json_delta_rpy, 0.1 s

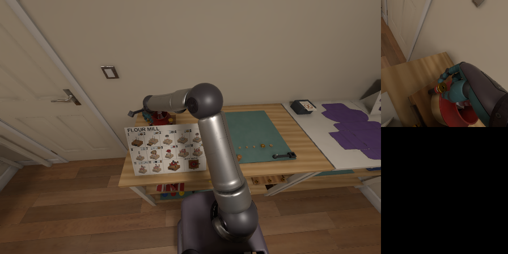R 604 371 160, -1 0 -100, 86 51 -1, 4, tips 3 34 125, 28 60 126, 6 45 69, -10 42 62, -22 41 56. Base. Camera 20 149 758, 65 -5 -76, -8 -100 0

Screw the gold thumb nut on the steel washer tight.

{"arm": {"grip": 0.00, "thumb": {"thumb_x": 1.9, "thumb_y": -0.2, "thumb_z": -0.3}, "index": {"index_x": -1.1, "index_y": 0.5, "index_z": 0.1}}}
